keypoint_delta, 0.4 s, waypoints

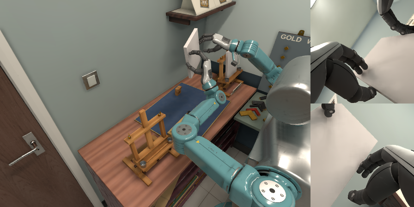R 232 399 938, -67 50 55, -56 -83 6, 40, tips 15 19 125, 23 74 126, 7 74 126. L 145 401 802, -75 -20 64, -30 95 -5, 40, tips 15 -20 124, 24 -74 125, 6 -75 125. Base. Camera 1696, -4 64 77, 100 6 0

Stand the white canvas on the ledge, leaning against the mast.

R499500499503504500498497500t500500500i501501500m500500500 L501500501501494500499503500t504497500m500501499 B488509523
